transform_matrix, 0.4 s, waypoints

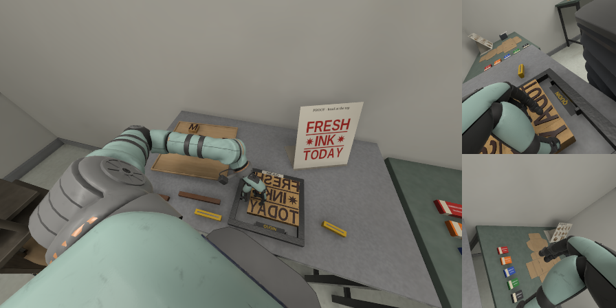R 398 -304 1460, 0 0 -100, 77 -64 0, 81, tips 13 -10 103, 18 89 104, 3 90 105. L 278 108 948, -32 -12 -94, -34 94 0, 25, tips 13 -13 104, 13 -65 105, 5 -37 62. Base. Head 35 50. Camera 72 45 1473, 50 37 -78, 58 -81 -2
right matrix: 0.644 0.765 -0.002 0.398 0.765 -0.644 0.003 -0.304 0.001 -0.003 -1.000 1.460; gripper: 0.081; thumb: 0.013 -0.010 0.103; index: 0.018 0.089 0.104; middle: 0.003 0.090 0.105
left matrix: -0.885 -0.343 -0.316 0.278 -0.321 0.939 -0.119 0.108 0.338 -0.004 -0.941 0.948; gripper: 0.025; thumb: 0.013 -0.013 0.104; index: 0.013 -0.065 0.105; middle: 0.005 -0.037 0.062
base: 0.000 0.000 0.000
head: 0.619 0.873

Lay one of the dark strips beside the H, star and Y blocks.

right matrix: 0.644 0.765 -0.002 0.399 0.765 -0.644 0.002 -0.304 0.000 -0.003 -1.000 1.460
left matrix: -0.885 -0.343 -0.316 0.277 -0.321 0.939 -0.120 0.108 0.338 -0.005 -0.941 0.948; gripper: 0.056; thumb: 0.012 0.005 0.105; index: 0.016 -0.084 0.106; middle: 0.003 -0.058 0.098
head: 0.618 0.872
